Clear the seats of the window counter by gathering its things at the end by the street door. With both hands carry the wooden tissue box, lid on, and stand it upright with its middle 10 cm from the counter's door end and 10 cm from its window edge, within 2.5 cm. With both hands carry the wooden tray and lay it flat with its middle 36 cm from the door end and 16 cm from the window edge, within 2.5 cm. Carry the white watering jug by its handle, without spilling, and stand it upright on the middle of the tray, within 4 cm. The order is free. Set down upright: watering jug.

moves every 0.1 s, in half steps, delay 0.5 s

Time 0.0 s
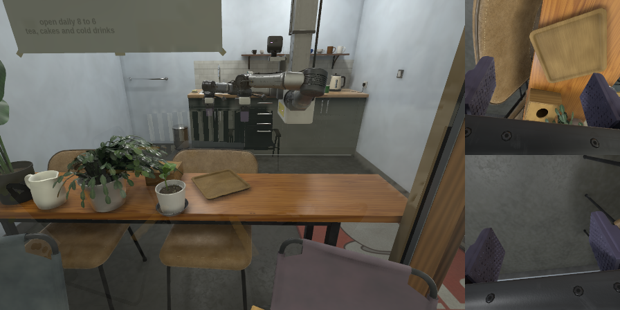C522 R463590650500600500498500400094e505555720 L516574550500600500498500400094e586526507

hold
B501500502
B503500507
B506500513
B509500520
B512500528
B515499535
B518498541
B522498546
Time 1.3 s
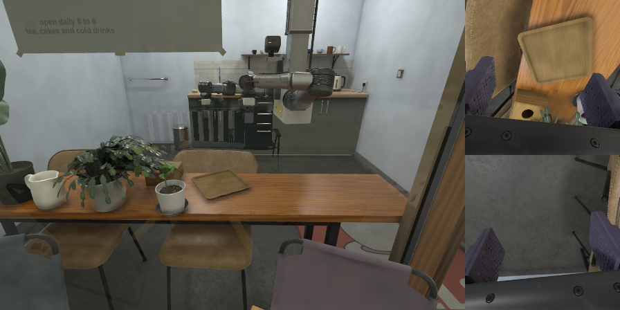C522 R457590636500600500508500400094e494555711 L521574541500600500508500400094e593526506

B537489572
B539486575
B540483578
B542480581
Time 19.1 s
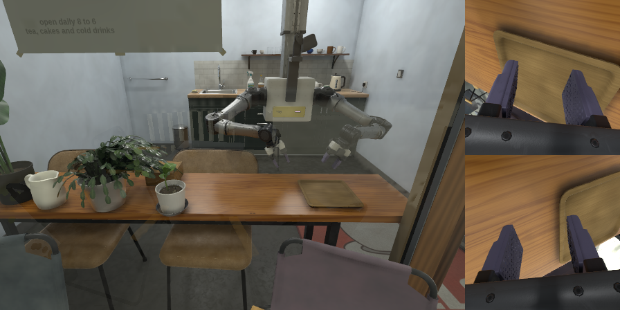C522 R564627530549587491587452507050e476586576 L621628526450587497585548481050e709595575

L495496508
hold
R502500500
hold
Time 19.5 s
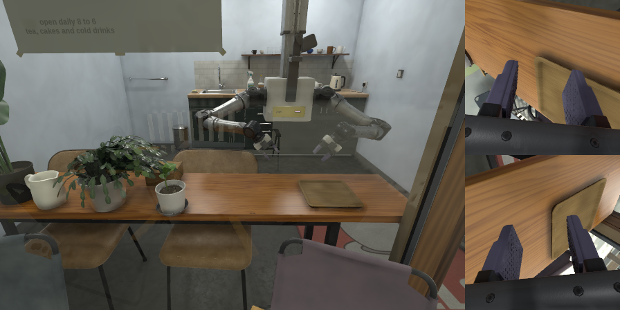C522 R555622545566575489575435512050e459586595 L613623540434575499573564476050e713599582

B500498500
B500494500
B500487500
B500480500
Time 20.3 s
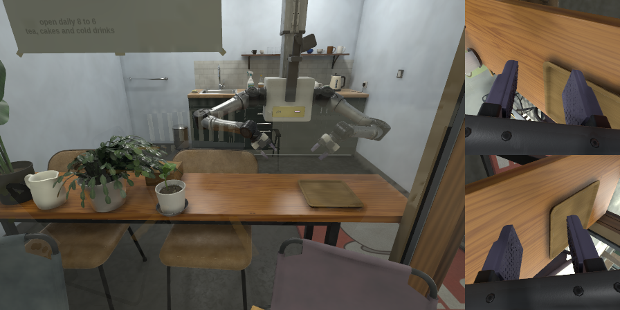C522 R553622547568573489573433513050e455586599 L611622542431572499570567475050e713600583

B500450500
B500445500
B500441500
B500437500
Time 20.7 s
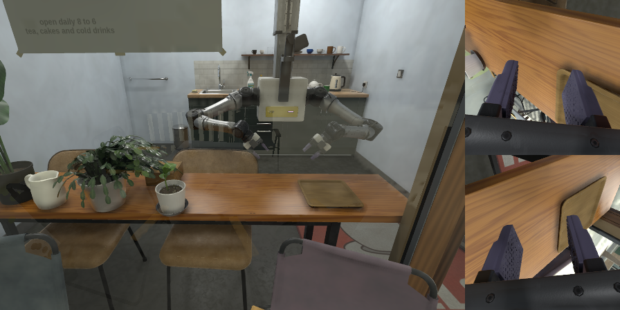C522 R540622547568573489573433513050e445586600 L599622542431572499570567475050e702600584

B501434500
B501431500
B500428500
B500426500
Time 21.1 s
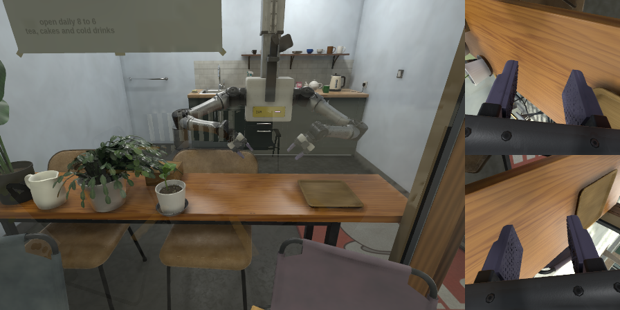C522 R518622548568573489574433513050e424586600 L577622543431572499570567475050e681600584

B501426500
B501425500
B500426500
R500500500 B500427500
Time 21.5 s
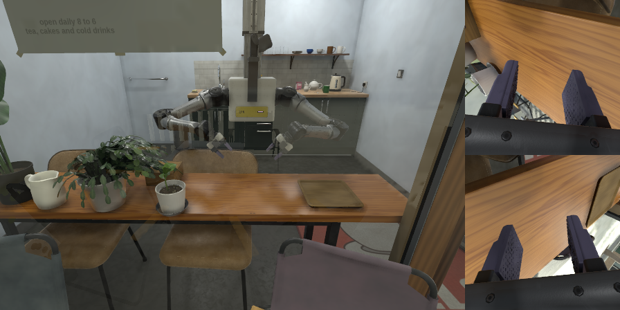C522 R490622548568573489573433513050e396586601 L548622543431572499570567475050e653600585

B501429500
B501431500
B500433500
B500437500
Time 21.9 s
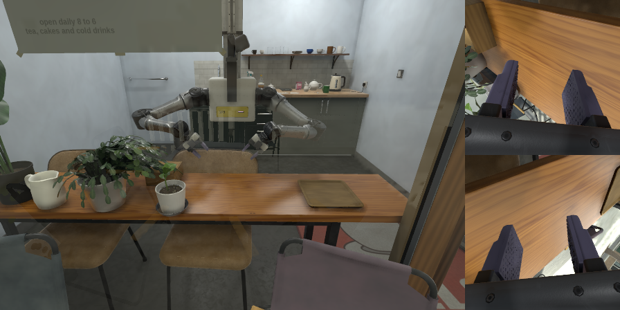C522 R458622549568573489574433513050e364586602 L516622544431572499570567475050e622600586

B500441500
B500445499
B501450500
B501456500
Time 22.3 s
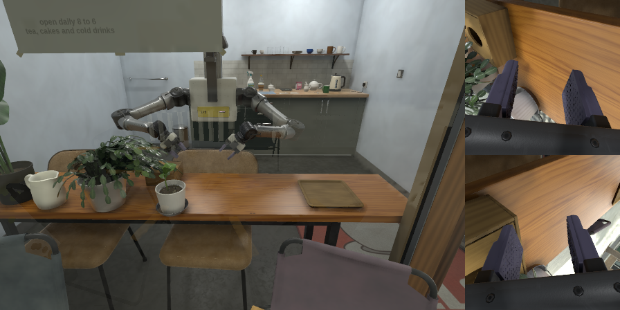C522 R427622550568573489574433513050e334586603 L486622545431572499570567475050e591600587

B500462500
B500468500
B500474500
B500480500
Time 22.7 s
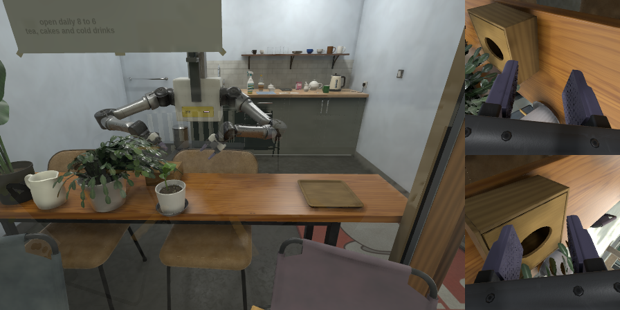C522 R402622551568573489574433512050e308586604 L461622546431572499570567475050e565600587

B500487500
hold
hold
hold
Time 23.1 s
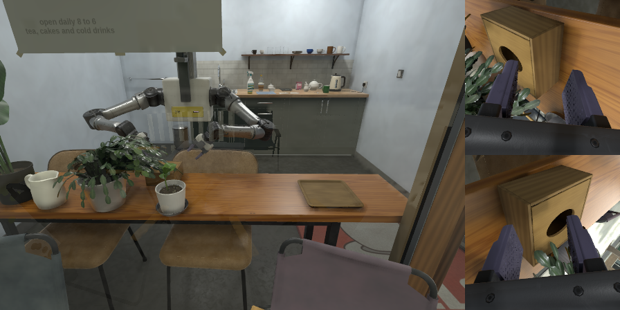C522 R387622551568573489574433512050e291586604 L445622547431572499570567475050e549600588

hold
hold
hold
hold
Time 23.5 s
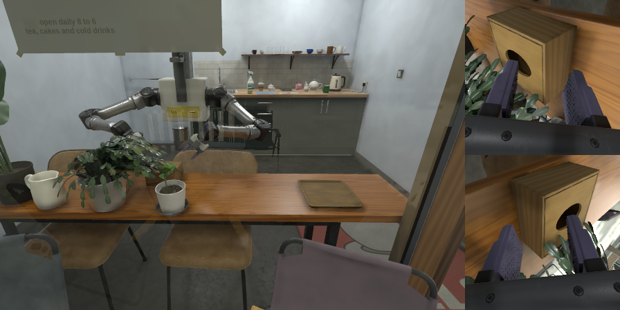C522 R382622551568573489574433513050e285586604 L440622547431572499570567475050e542600588

hold
R507506495 L494504495
R513512489 L485512491
R522520478 L474522482
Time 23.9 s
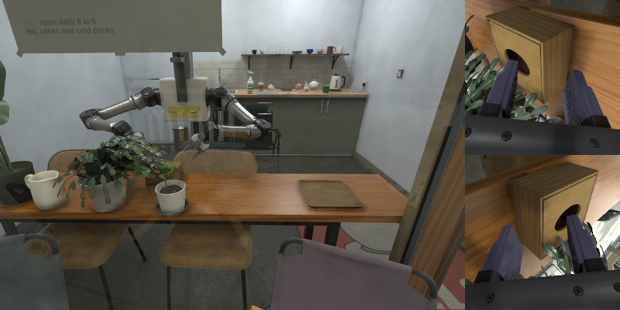C522 R383622551568573489574433513050e285586604 L441622547431572499570567475050e543600588

R531528469 L466528475500500498500
R535532465498500502500 L460532472
R535532467 L462530472
R526524476 L470524479
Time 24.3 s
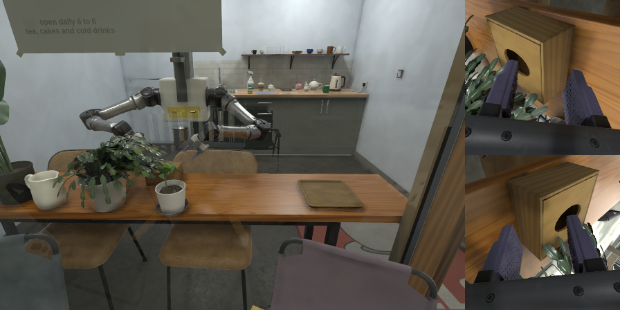C522 R384623551568573489574433513050e286586604 L440622546431572499570567475050e542600588

R517516486 L481516488
L490508495
R502502498 L498502498
hold
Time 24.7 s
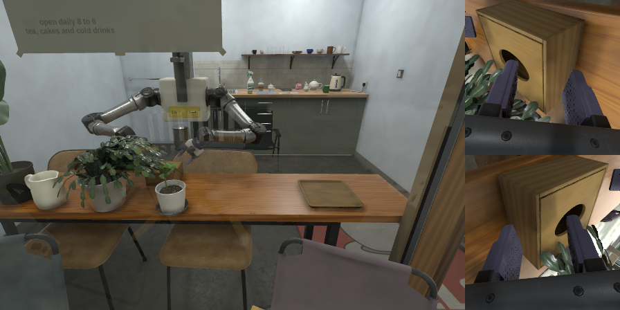C522 R390628544567573489574434513050e291591598 L433629541432573500571566475050e535604583

hold
hold
R506506499 L494506499
R512514497500500500475 L488514501500500500475
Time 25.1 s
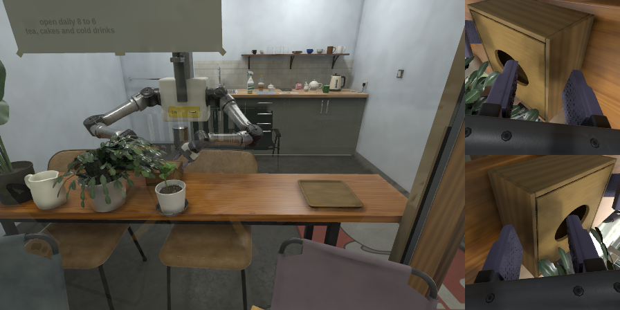C522 R393631541567573489574434513050e296593594 L429631538432573499571566475050e530606581

R514518497 L484518501
R514516499 L486516501
hold
L492502501
R516494503 L487496507500502502500
R521494508 L487496513
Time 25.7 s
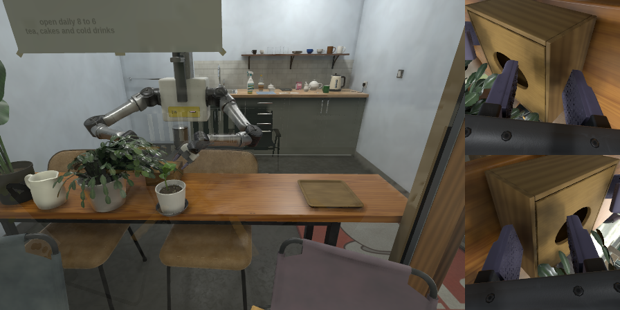C522 R395633541567573489574434513050e297594593 L428633538432573499571566475050e529607581

R529490517 L492492519
R536488525 L500488526
R549488533 L515488533
R567492536 L531492539
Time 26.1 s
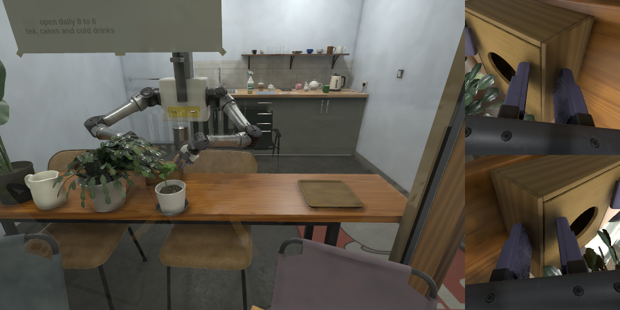C522 R394635540566574488575435511029e297595593 L428634538433574498572565476029e529608581

R586494530 L551494531
R601496517 L564496520
R608494506 L574496507
R612494500 L576496503
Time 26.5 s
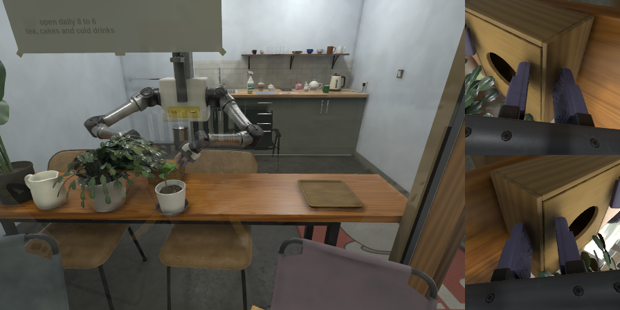C522 R397633544565575487576436511028e297595593 L431633541433575498573564476028e531607582

R612492500 L576494501
R610488500499494494507 L574488501501506506507
R603474495 L567476494
R593460488 L557464489500504504500e530464523
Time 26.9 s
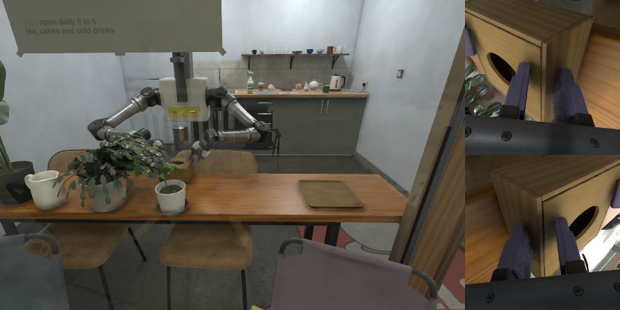C522 R411633548565575488576436511028e304598587 L445632546434575498573564476028e542604590

R575460489 L539464489
R557468493 L521470494499506506500
R534482499 L500484500
R522490504
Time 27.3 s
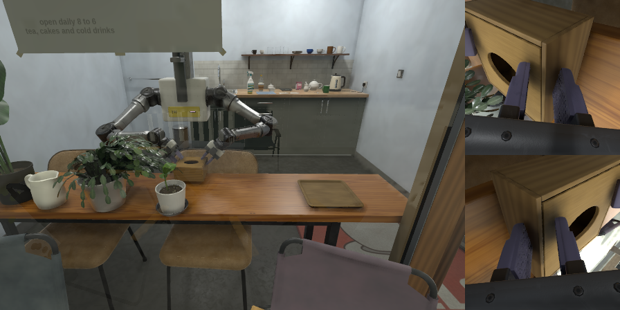C522 R431631547565575488576436511028e320603578 L465631545433575499573565477028e554597601

hold
hold
hold
hold
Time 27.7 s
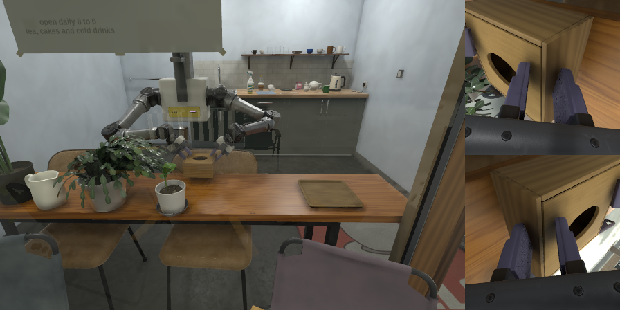C522 R442624545565575488576436512028e332601571 L476624543434575498573564477028e560590605

hold
hold
B500503500
B500507500
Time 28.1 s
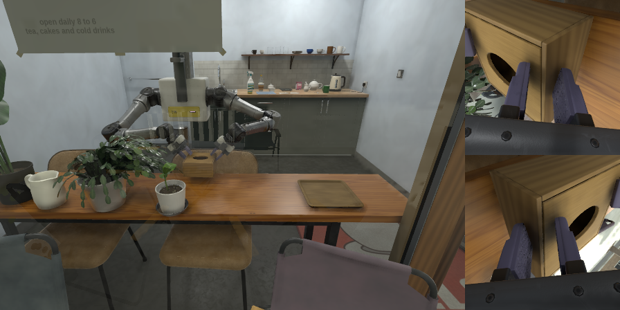C522 R442624545565575488576436511028e333600570 L476624543434575498573564477028e560589605

B500512500
B500518500
B500523500
B500528500
B500533500
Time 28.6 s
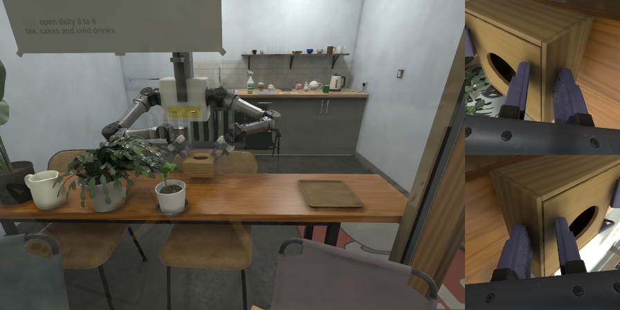C522 R442624545565575488576436511028e333600570 L476624543433575498573564477028e560589605

B500537500
B499541500
B499546500
B500550500
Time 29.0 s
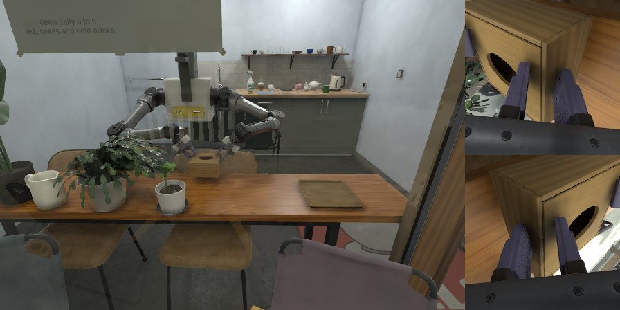C522 R450624545565575488576436511028e340600570 L484624542434575498573564477028e567589605

B500554500
B500557500
B500561500
B499564500
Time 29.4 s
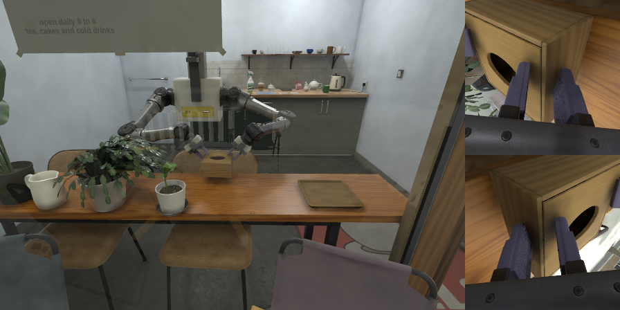C522 R467624544565575488576436512028e356600570 L501624542434575498573564477028e583589605

B499566500
B500569500
B500571500
B499573500
